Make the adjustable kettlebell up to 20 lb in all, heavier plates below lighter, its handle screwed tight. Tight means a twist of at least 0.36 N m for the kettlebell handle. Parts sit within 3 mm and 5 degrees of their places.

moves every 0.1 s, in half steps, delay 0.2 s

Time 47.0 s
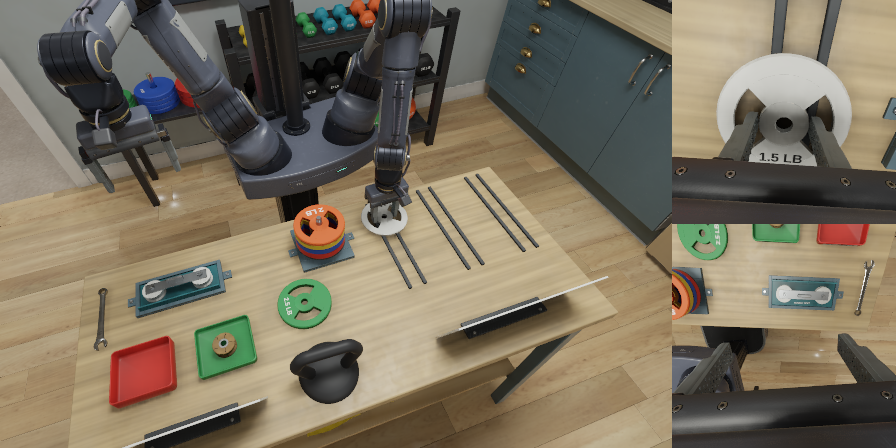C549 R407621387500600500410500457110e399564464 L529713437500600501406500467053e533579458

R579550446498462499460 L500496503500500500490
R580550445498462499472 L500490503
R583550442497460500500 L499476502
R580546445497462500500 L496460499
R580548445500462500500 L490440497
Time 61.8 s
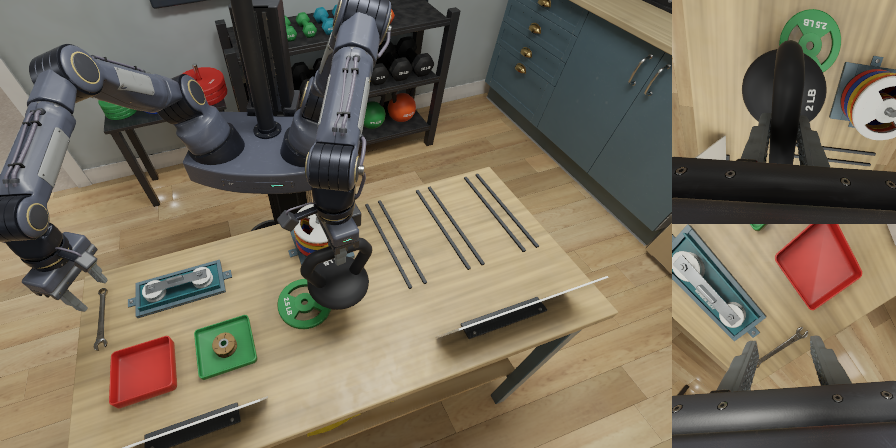C549 R373664351500600500476500403054e370589428 L495655367500600499464501593025e510572441

L474492609502494501500
L474498606502494501500
L474502606502494501500
L476508597500496500500
L478512589500496500500
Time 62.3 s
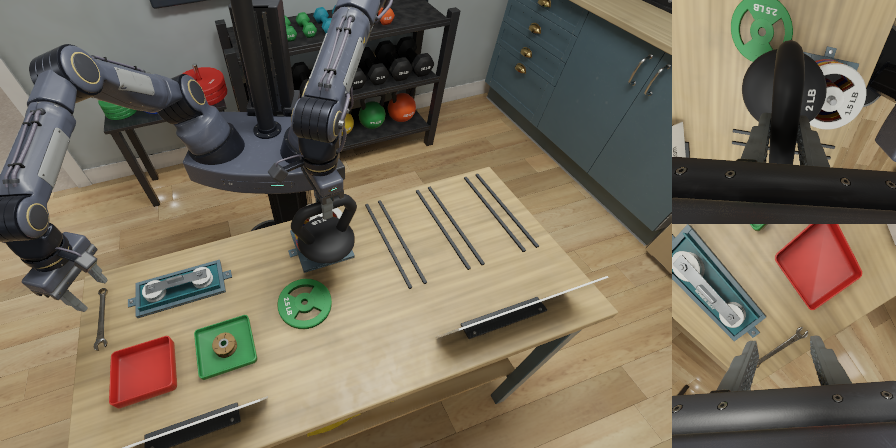C549 R373664351500600500476500403054e370589428 L488654395500600500460500591025e514565463

L483510567
L487506547501498498500
L495502525500498500500
hold
L500494503
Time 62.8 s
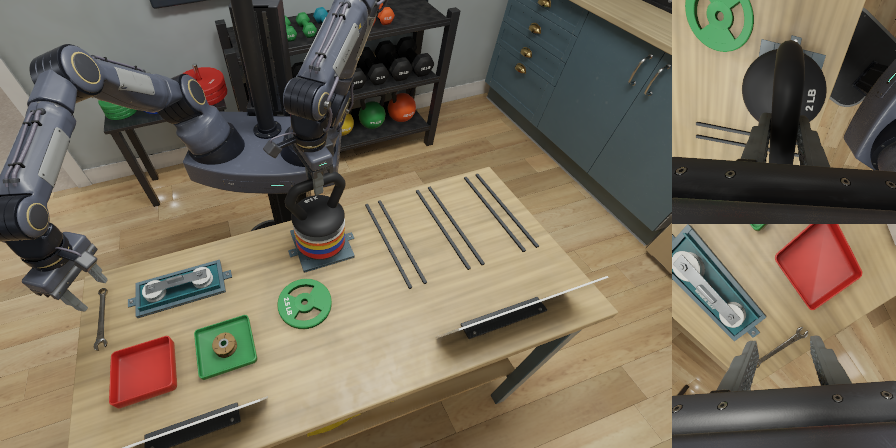C549 R373664351500600500476500403054e370590428 L484657414500600500457500590025e517563476

hold
hold
L502498501
L502502501
L502506501
L500508503
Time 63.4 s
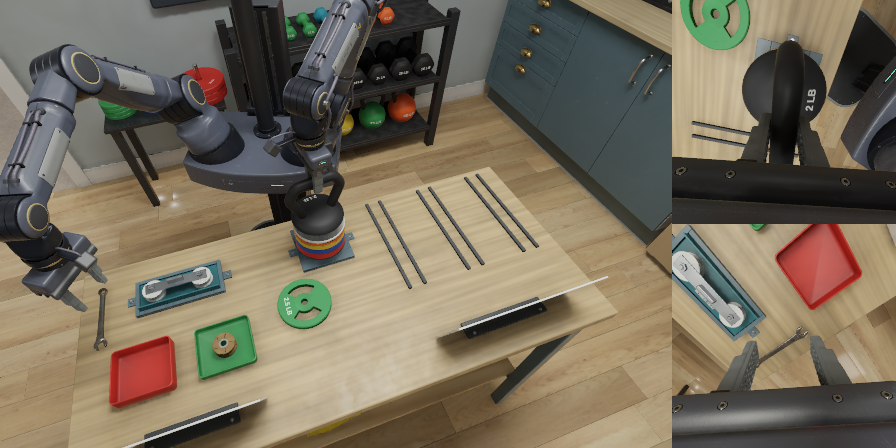C549 R373664351500600500476500403054e370590428 L483658416500600500456500590025e518563477

L500508503
L500508503501504498500
L499502502500528500500
L497500503500556500500
L497500503500582500500
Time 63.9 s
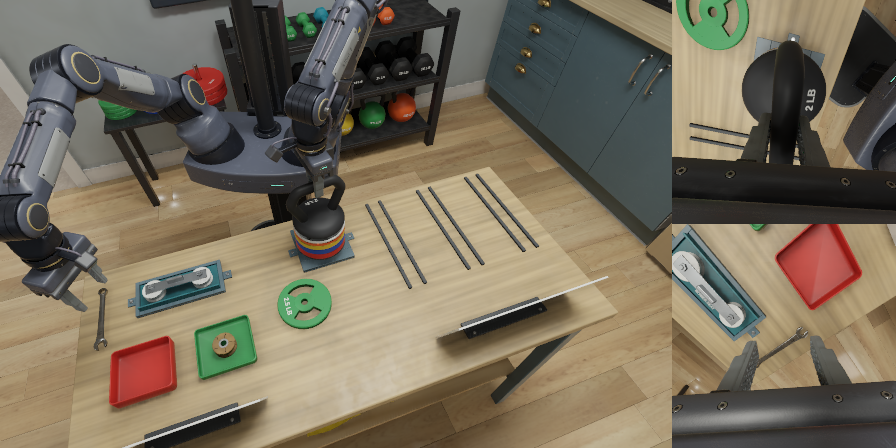C549 R373664351500600500476500403054e370590428 L484661416500600500456500590026e517563475

L497500503500598500500
L497498503500606500500
L497498503500608500500
L499498504500606500500
L499498504500608500500
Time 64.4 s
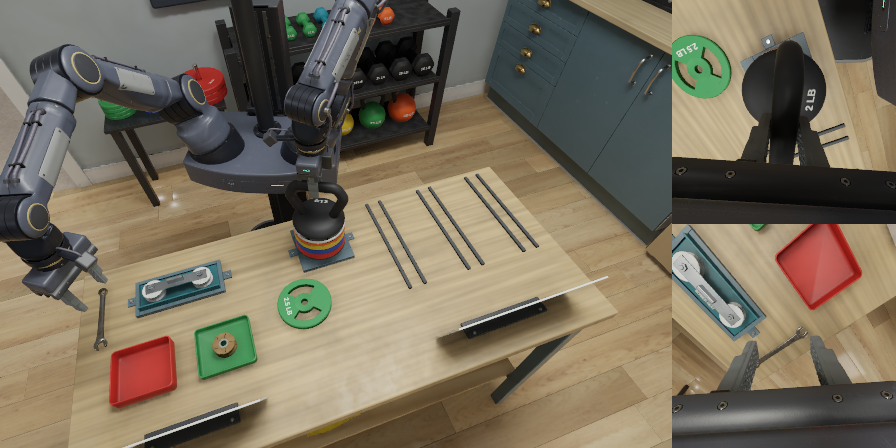C549 R373664351500600500476500403054e370590428 L484662415500600500528500596025e517564474

L499498504500606500500
L499498504500604500500
L499498504500590500500
L499498504500574500500
L499498504500542500500
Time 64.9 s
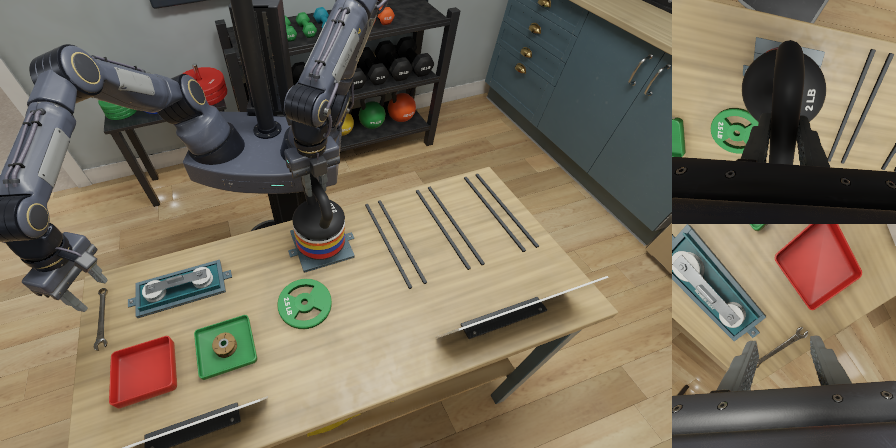C549 R373664351500600500476500403054e370590428 L484662415500600500595500532025e517564474

L499498504500516500500
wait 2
L499500504500500500516
L499496504
L499478504
L502456504500498500500
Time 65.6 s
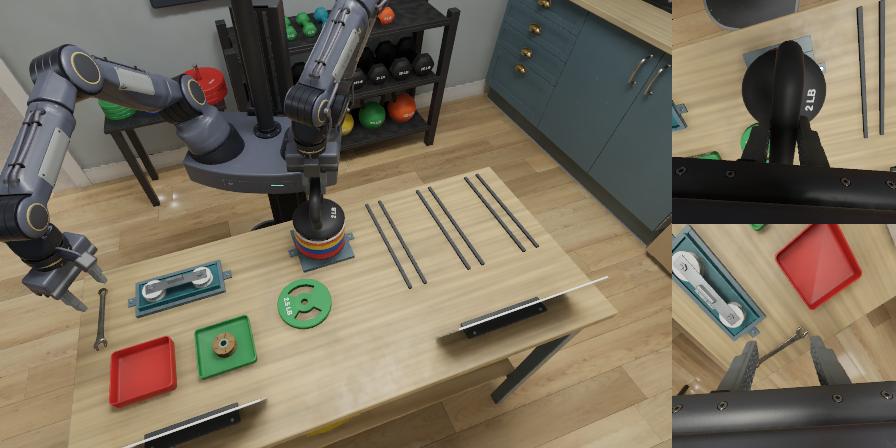C549 R373664351500600500476500403054e370590428 L483662415500600500600500497025e517564474

L513440503
L528452500500498500462
L546480489
L552504478500500500500
L534528469
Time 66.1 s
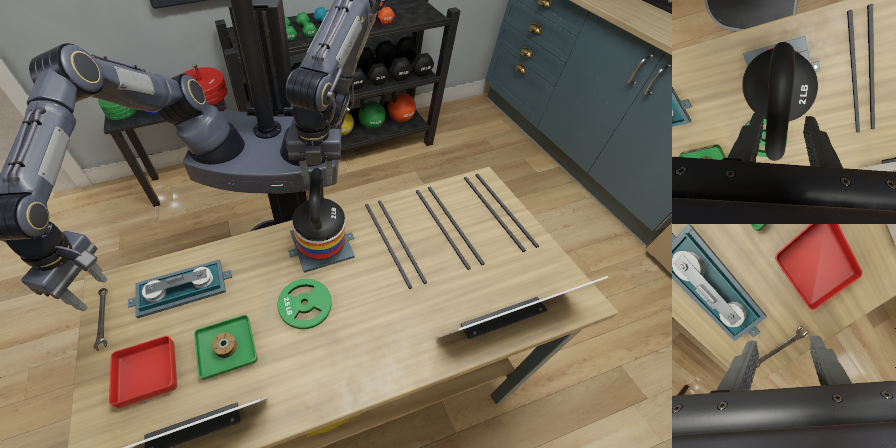C549 R373664351500600500476500403054e370589428 L485654416500600500600500497041e519564480

L507542464
L483534465
L468518470500498500500
L451506480500484500500
L437502491500470500500
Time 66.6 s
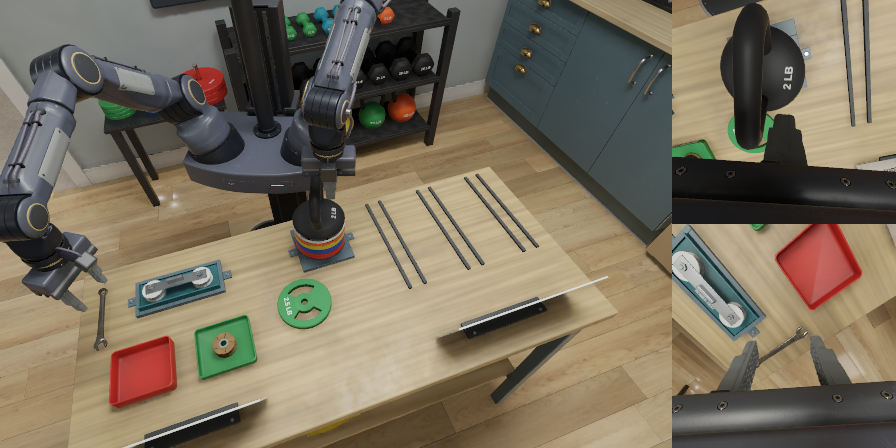C549 R373664351500600500476500403054e370590428 L492659407500600500600500497000e517564472

L422500515497464500500
L423500545498462499500
L447498576500460500500
L481498594500460500500
L525498591499462502500
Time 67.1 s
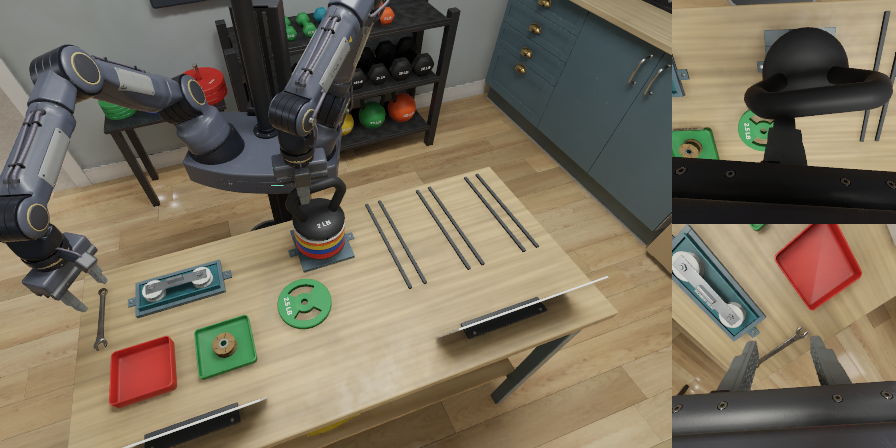C549 R373664351500600500476500403054e370590428 L475660408501600500598499521000e514564465

L563500571502462501500
L588500532502462501500
L595500493500460500500
L578500450501462498500
L551500420501462498500
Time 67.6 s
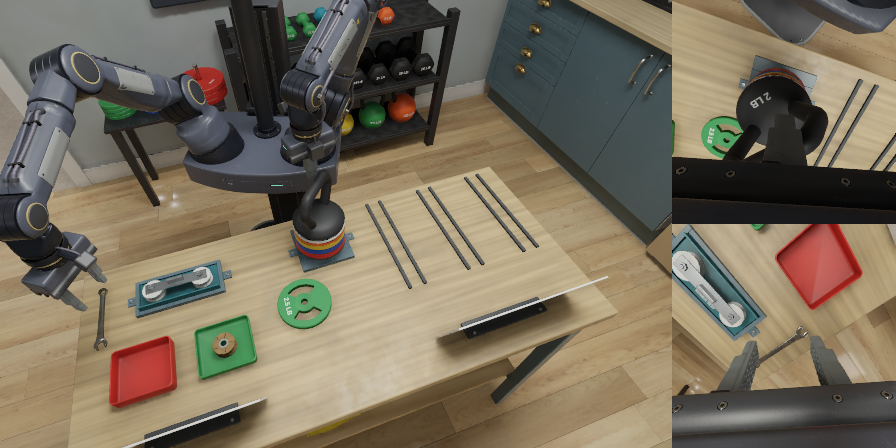C549 R373664351500600500476500403054e370590428 L483660426500600500584500554000e520564485

L507500407501462498500
L465500414498460499500
L427500441497460500500
L406500481498462499500
L409498528498462499500
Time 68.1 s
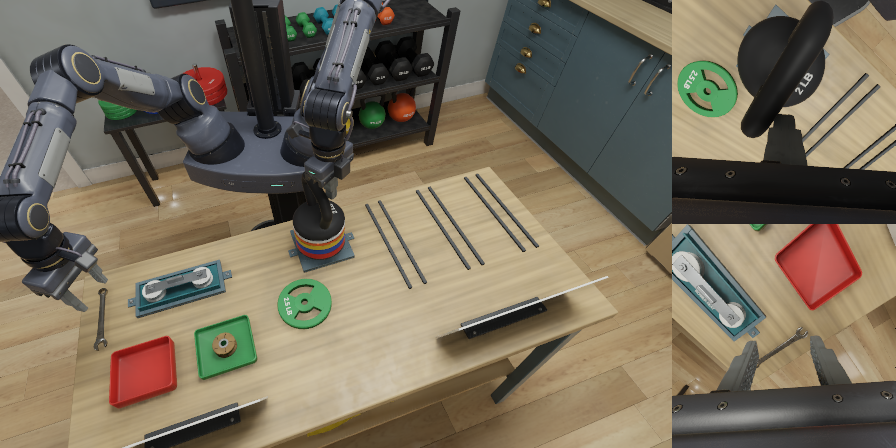C549 R373664351500600500476500403054e370590428 L491660408500600500560500580000e517564471

L423498564500462500500
L464500590499460502500
L509500596499460502500
L553500583502460501500
L581500552502462501500
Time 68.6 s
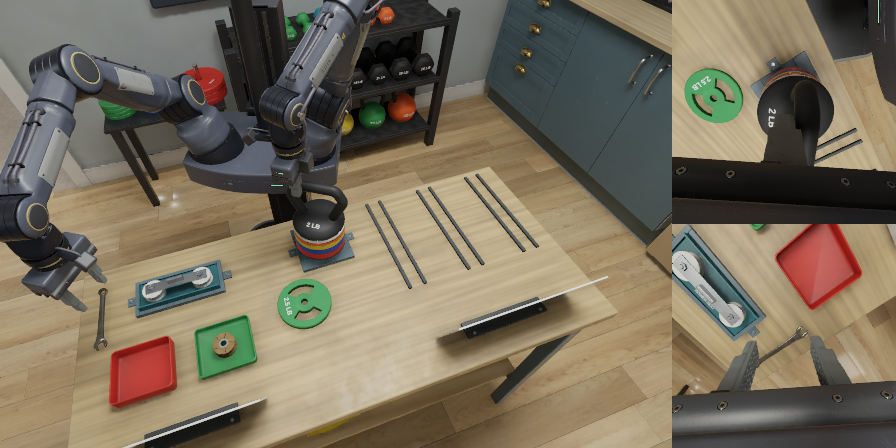C549 R373664351500600500476500403054e370590428 L472661415501600499530500596000e514563469

L593500507502462501500
L589500468501462498500
L562500429501460498500
L526502410501460498500
L481500411498462499500
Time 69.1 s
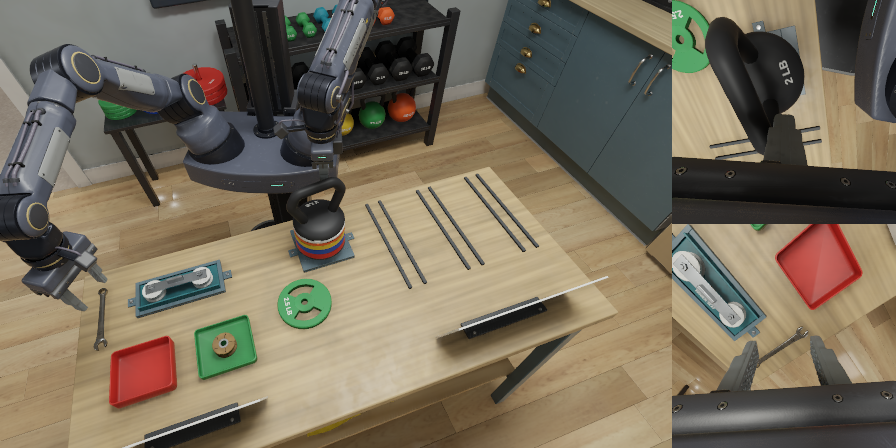C549 R373664351500600500476500403054e370590428 L491661423499600500495500600000e520564485

L441500430498462499500
L412498468498462499500
L400498505497462500500
L416500550500462500500
L446500580500460500500
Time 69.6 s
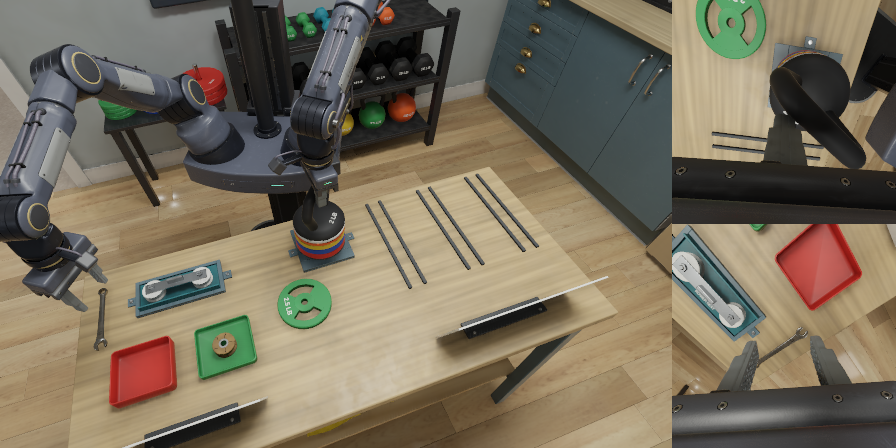C549 R373664351500600500476500403054e370590428 L484661405500600501460500592000e514564466

L485500587499460502500
L515500578499460502500
L532500558502462501500
L532496540503462500500
L517482517500460500500
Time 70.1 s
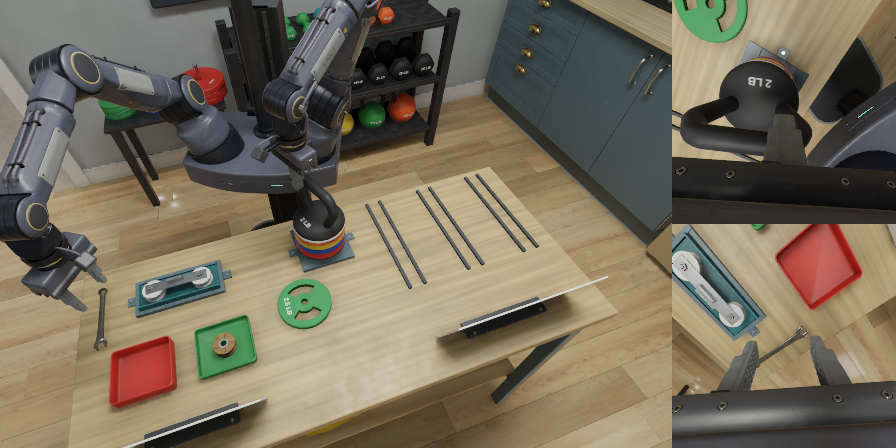C549 R373664351500600500476500403054e370590428 L474661421500600499431500572000e516563475

L502468501500462500540
L500458487500462500540
L511458475500462500540
L521468465500462500540
L528484461500462500540
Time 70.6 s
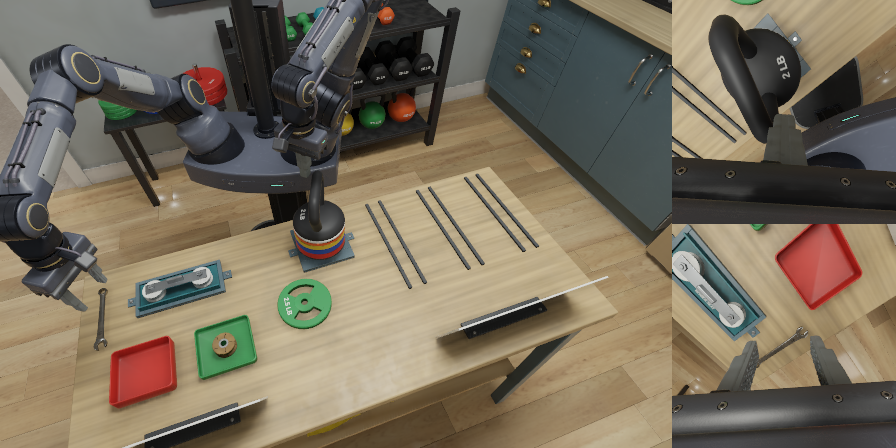C549 R373664351500600500476500403054e370590428 L477657426500600500412500547000e520564482

L525500467500462500537
L518510479500464500500
L509508489500478500500
L503502497500492500500
hold
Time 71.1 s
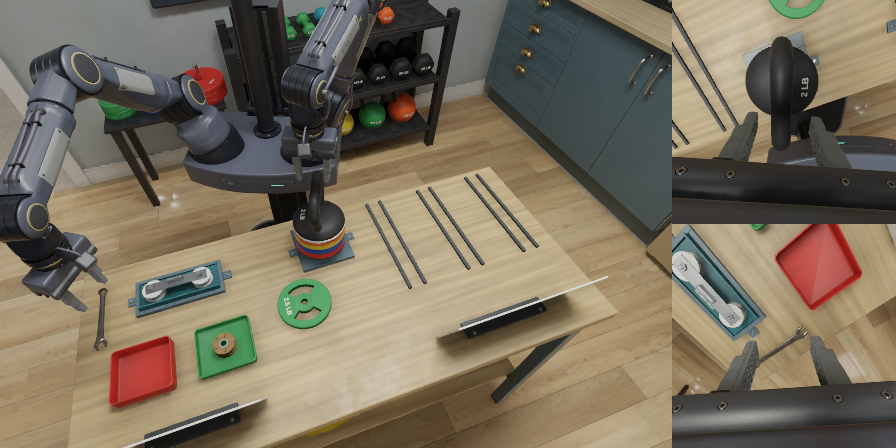C549 R373664351500600500476500403054e370590428 L483652417500600500401500514053e518564479

hold
L500520503
L500540503498500499460
L500550503500498500460
L500542503500498500460
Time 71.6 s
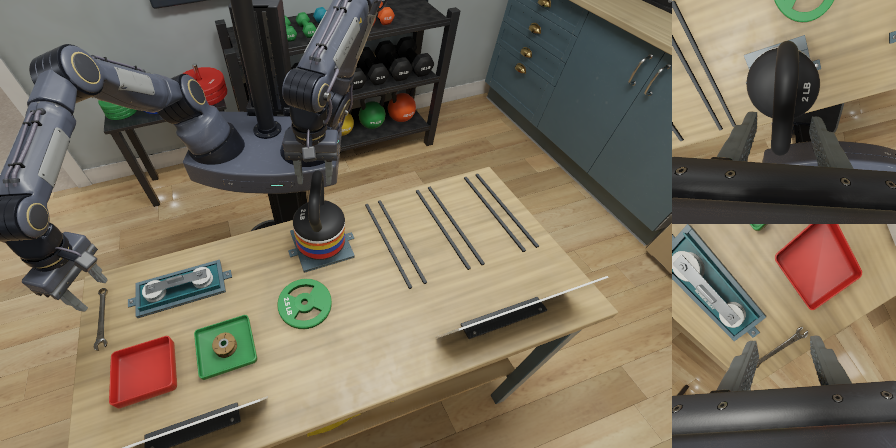C549 R373664351500600500476500403054e370590428 L483655416500600500400500507054e518563478

L500526503
L500508503500506500460
L499500502499534502465
L499498502500566500500
L499498502500590500500
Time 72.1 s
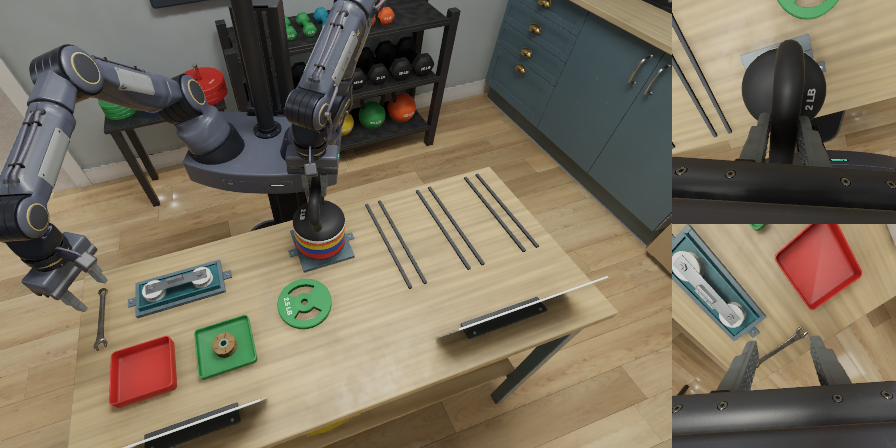C549 R373664351500600500476500403054e370590428 L483664416500600501400500508026e516563473

L499498502499604502500
L499498502499610502500
L499498502499604502500
L499498502499586502500
L499498502499570502500
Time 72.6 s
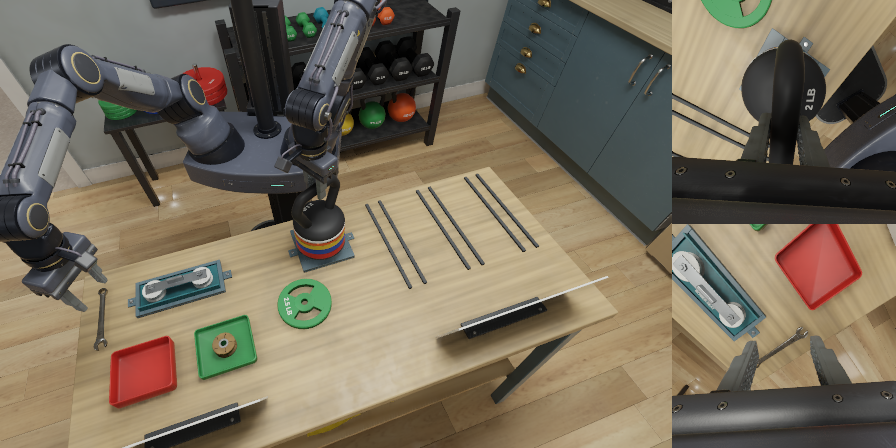C549 R373664351500600500476500403054e370590428 L484664416500600501429500570025e516563473

L499498502499548502500
L499498502498538499500
L500498503498524499500
L500498503500514500500
hold
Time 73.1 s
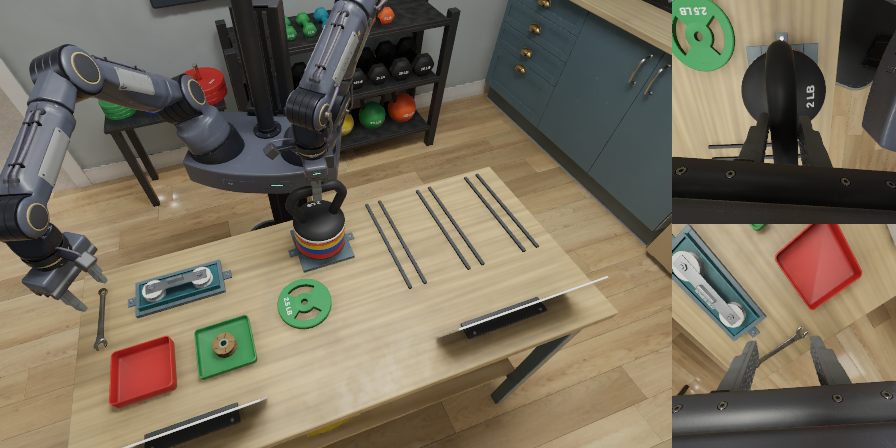C549 R373664351500600500476500403054e370590428 L484664415500600500485500599029e517563473

hold
hold
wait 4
L500494503500496500540
L500492503500486500540
L500492503500488500540
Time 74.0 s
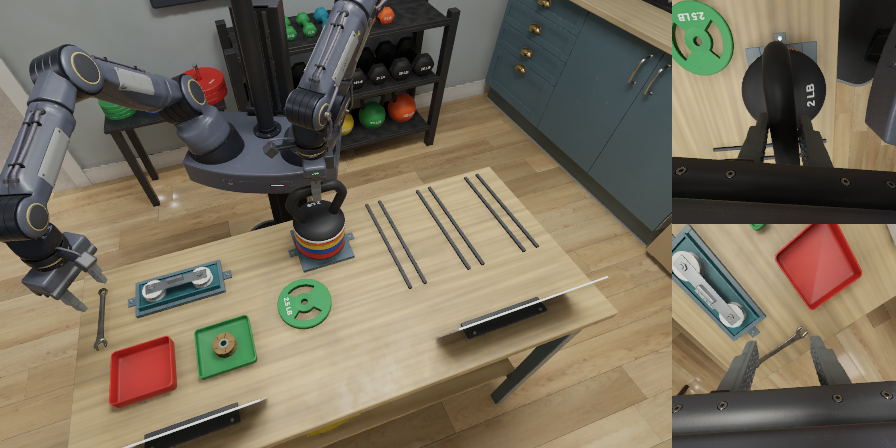C549 R373664351500600500476500403054e370590428 L484664415500600500487500599030e517563473

L500488503500498500540
L500474503500502500534
L500454503
L501428506
L501410511
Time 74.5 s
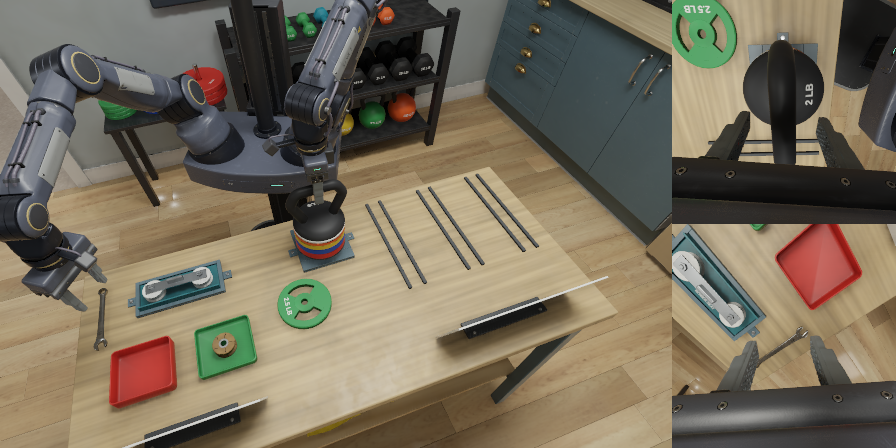C549 R373664351500600500476500403054e370590428 L484660416500600500480500598069e517563475

L503414534
L505428554
L505454559e529516556
L505474551
L503490528
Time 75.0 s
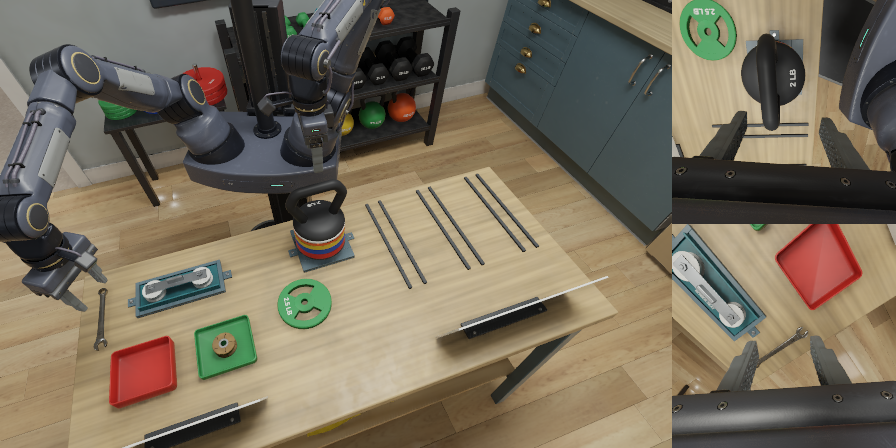C549 R373664351500600500476500403054e370590428 L484640423500600500480500598075e522565489

hold
L500498503
hold
hold
hold
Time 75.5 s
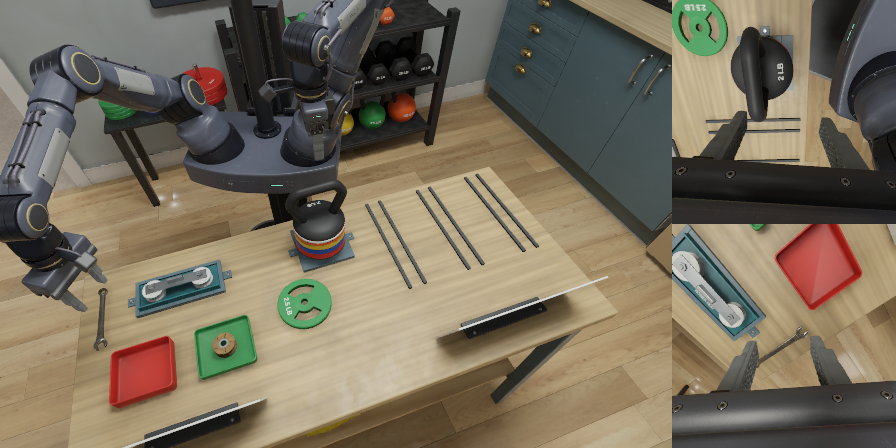C549 R373664351500600500476500403054e370590428 L485638428500600500480500598075e525567494

hold
hold
hold
hold
hold
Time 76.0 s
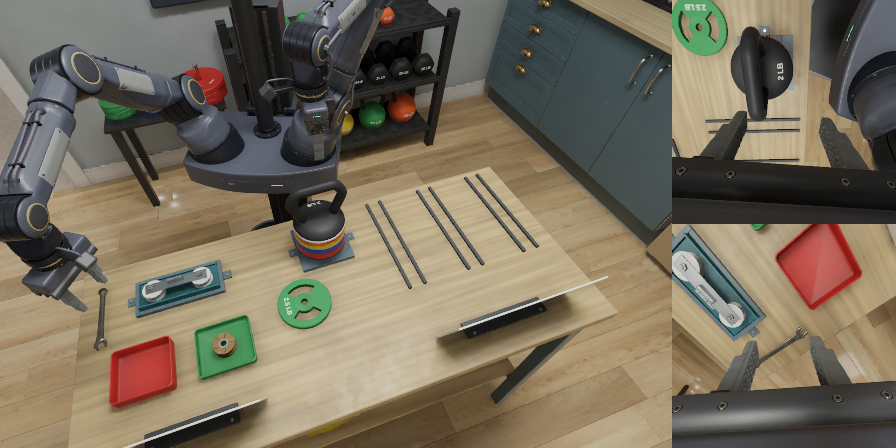C549 R373664351500600500476500403054e370590428 L485638428500600500480500598075e525567494

hold
hold
hold
hold
hold
